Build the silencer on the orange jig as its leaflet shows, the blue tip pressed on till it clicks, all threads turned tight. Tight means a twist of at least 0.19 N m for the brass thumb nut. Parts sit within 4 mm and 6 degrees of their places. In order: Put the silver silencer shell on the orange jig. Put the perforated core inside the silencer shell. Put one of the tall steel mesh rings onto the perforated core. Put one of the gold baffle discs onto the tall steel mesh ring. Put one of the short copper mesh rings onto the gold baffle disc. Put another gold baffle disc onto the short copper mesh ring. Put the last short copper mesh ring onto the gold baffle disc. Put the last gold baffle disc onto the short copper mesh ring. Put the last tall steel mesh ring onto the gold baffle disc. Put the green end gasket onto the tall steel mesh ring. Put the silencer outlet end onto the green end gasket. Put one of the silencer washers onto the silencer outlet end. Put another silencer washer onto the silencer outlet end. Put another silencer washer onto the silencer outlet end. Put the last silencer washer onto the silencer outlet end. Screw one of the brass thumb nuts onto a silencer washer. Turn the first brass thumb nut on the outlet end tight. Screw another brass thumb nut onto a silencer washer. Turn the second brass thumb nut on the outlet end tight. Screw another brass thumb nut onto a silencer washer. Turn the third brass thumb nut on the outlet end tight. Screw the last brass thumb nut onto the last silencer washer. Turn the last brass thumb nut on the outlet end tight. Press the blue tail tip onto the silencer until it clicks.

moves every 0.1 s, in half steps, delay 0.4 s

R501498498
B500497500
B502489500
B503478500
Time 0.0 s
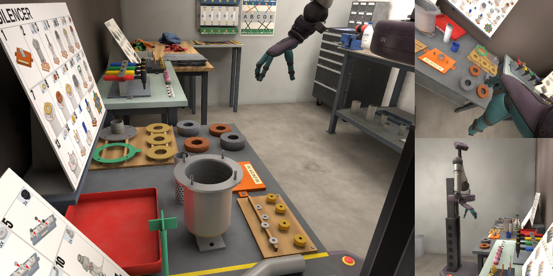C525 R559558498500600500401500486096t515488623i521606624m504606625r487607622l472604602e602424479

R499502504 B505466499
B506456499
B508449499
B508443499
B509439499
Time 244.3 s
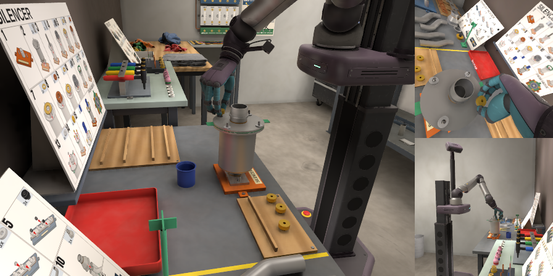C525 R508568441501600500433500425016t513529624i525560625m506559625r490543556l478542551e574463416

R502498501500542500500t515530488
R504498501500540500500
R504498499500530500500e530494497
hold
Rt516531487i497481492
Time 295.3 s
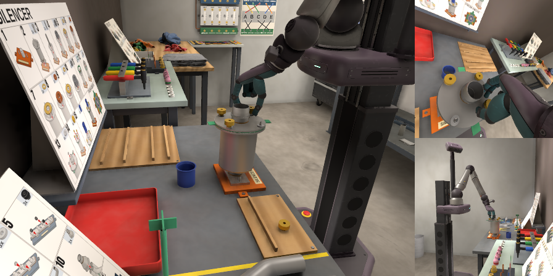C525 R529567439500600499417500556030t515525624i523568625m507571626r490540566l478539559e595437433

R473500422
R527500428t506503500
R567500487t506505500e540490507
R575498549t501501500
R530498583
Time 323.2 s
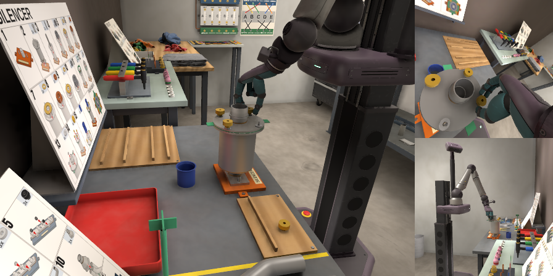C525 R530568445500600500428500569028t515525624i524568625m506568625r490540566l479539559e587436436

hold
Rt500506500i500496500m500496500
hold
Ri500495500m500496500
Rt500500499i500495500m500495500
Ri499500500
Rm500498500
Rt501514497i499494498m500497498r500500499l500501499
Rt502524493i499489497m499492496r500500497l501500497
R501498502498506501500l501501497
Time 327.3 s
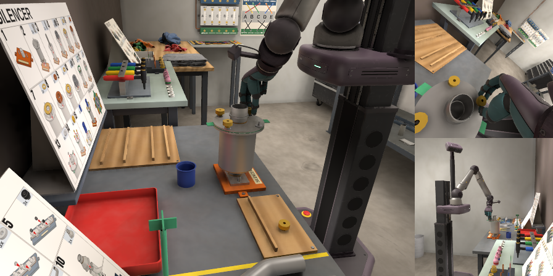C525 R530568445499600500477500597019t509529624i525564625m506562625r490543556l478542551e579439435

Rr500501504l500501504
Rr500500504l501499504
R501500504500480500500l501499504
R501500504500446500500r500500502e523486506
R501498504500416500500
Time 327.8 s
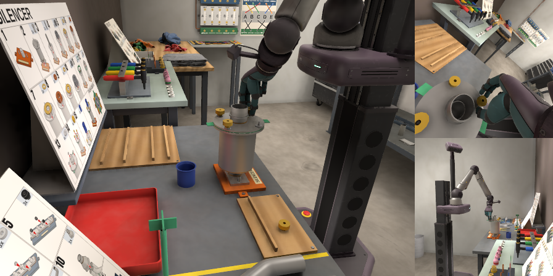C525 R529568444499600500477500597029t514524624i524568625m506569625r490541561l478540555e579439435

R502498501500398500500r500499501
R504498501500410500500r500499501
R506500500500442500500
hold
hold
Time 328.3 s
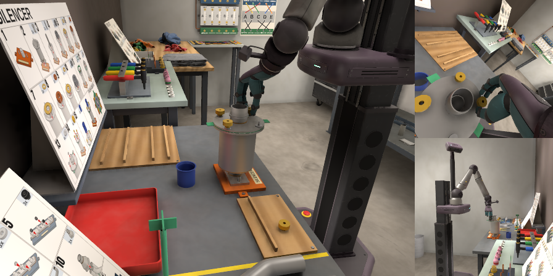C525 R529568445500600499448500586029t515525625i524568625m506568626r490541565l479539559e582437435

hold
hold
R501498502
hold
hold
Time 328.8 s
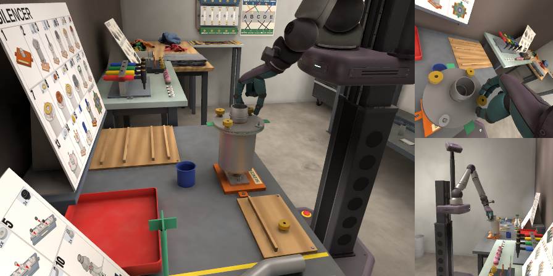C525 R530568445500600499423500564029t515525625i524568625m506568626r490540566l479539559e589436435

hold
Rt500506500i500496500m500494500
hold
Rt500506500i500496500m500494500
Rt500500499i500496500m500499499
Ri500495500
Rt501511497i500497499m500494498
Rt503529490i498490496m500486495r500500498l500501498
Rt504536486i498486494m500484493r500500497l501500497
R501498502500506500500l501500497
R499498502500518500500m499484493r500500497l501500497
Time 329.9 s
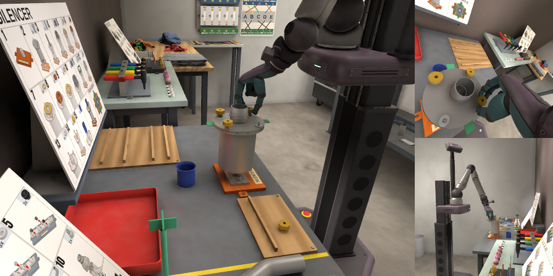C525 R530568445500600500423500564021t515527624i524563626m506564625r490540566l479539559e589436435

R499498502500530500500t504537483i497484494m498482491r500500497
R499500502500536500500t505540480i496482493m498480490l500500498
R499500502500538500500t507544477i496480492m499478489r500500497l500500498
R499498504500540500500m502479489l500500498
R501498504500540500500t509543477r500501497l500501498
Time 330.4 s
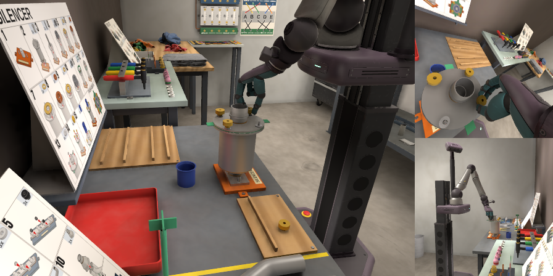C525 R530568445500600500427500568017t515530624i525562625m506562625r490540562l479539556e588436435

R501498502500540500500t510544476
R499498504500534500500
R500498506i495480491m505483491r499501499l500501499
hold
hold
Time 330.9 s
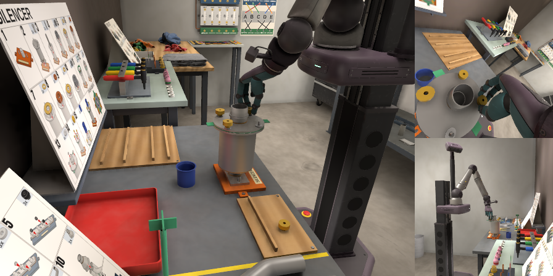C525 R530568444500600500448500585012t510532624i525561625m500558624r491541558l479540553e584437435

Rt515541477i495479490m505482490r500501499l500501499
hold
hold
Ri491477489m496481490r500501500
hold
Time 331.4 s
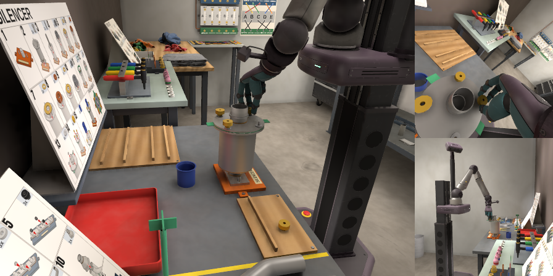C525 R530568444499600500458500591012t508533623i525561625m500559624r490542557l478541551e582438435

hold
Rt511542477i502476491m499485492
Rt507533485i503480493m500494497
Rt502512497i501493498m500499500
Rt498498500i497500499m500504501
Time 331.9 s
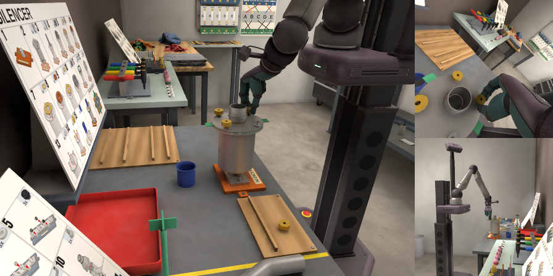C525 R530568445500600500459500591012t515533624i517564625m506555623r490543556l478542551e582438435

Rt498496500i498502500m500506501
Rt499495500i498504500m500507501
Rt500489500i501509500m500518503r500498503l500498504
Rt500491500i502505500m501521504r500497504l500499503
Rt500495500i504500500m501520503r500500505l501498506
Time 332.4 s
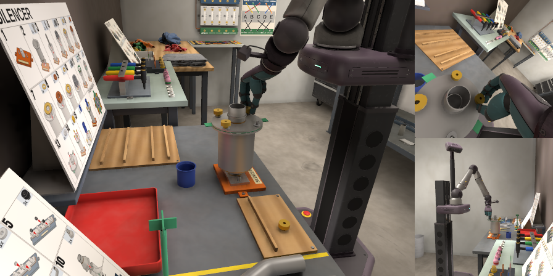C525 R530568445500600500459500591014t515531624i518566625m506553622r490543556l478542551e582438435

Rm501507501r500499503l501500503
Ri503498500m500498500r500500502l500500503
Ri502500500m500495500r500500502l500500502
Rm500496500r500501503
R502496501r500500502
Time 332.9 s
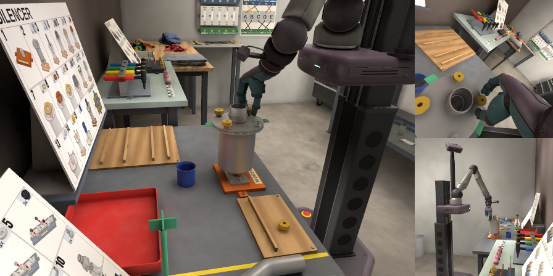C525 R529568445500600500459500591039t515521624i521572625m506577625r490541561l478540556e582438435

R501484502r500500502l500500501
R502466501
R502442493500492500500r500499501
R506424484500480500500r500499501e531450564
R508428471500468500500l501499501
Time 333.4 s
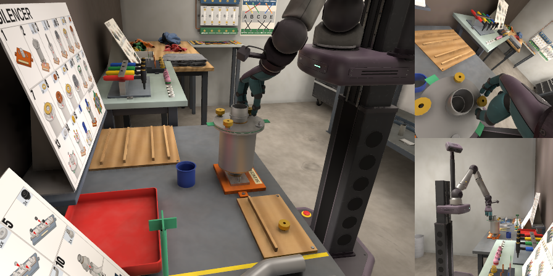C525 R529568445500600500459500591036t515521624i523572625m506572625r490541564l478540558e582438435

R510444462500460500500
R510464455500454500500
R512478455500452500500
R512486455500452500500
R512492455498452501500
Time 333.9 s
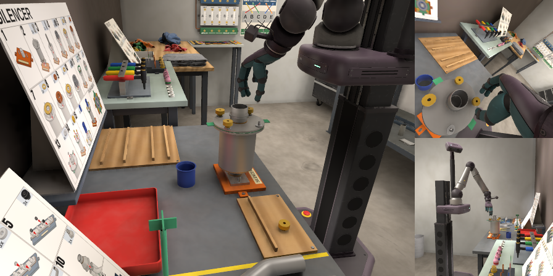C525 R530556441500600500448500586036t515521624i523572625m506572625r490540566l479539559e586430444

R512496455498452501500
R511500453498450501500
R511502453500450500500
R511506453500452500500
R512514455500452500500
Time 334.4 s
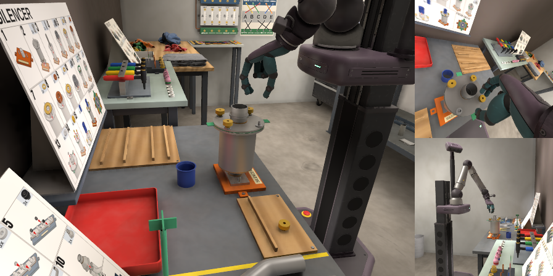C525 R532552431500600500422500563036t515521624i523572625m506572625r490540566l479539560e591427449

R510522455500452500500
R510532455498452501500
R510542455498452501500
R512552455498452501500
R512556455500452500500
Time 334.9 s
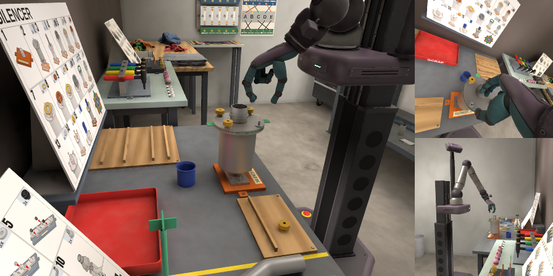C525 R534553421500600500405500532036t515521624i523572625m506572625r490540566l479539560e594426449

R511556457500454500500
R510550462500458500500e533550434
R511550466500460500500e489538455
R512552463500458500500e428522481
R511556459499454498500e383518499
